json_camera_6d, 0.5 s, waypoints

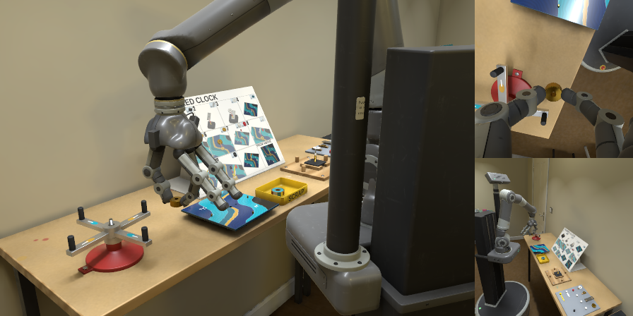R -127 78 851, 2 95 30, 90 11 -43, 22, tips 0 -24 175, 30 125 157, 0 21 177, -30 126 156. Base. Camera 1315, -2 -95 -30
{"arm": {"position": [-0.127, 0.078, 0.851], "rotation": [0.444, -0.281, 0.851, 0.896, 0.113, -0.430], "gripper": 0.022, "thumb": [0.000, -0.024, 0.175], "index": [0.030, 0.125, 0.157], "middle": [0.000, 0.021, 0.177], "ring": [-0.030, 0.126, 0.156]}, "base": [0.000, 0.000, 0.000]}

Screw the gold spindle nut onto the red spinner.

{"arm": {"position": [-0.213, 0.082, 0.838], "rotation": [0.304, -0.289, 0.908, 0.952, 0.070, -0.297], "gripper": 0.007, "thumb": [0.000, -0.012, 0.171], "index": [0.030, 0.125, 0.157], "middle": [0.000, 0.003, 0.170], "ring": [-0.030, 0.126, 0.156]}, "base": [0.000, 0.000, 0.000]}
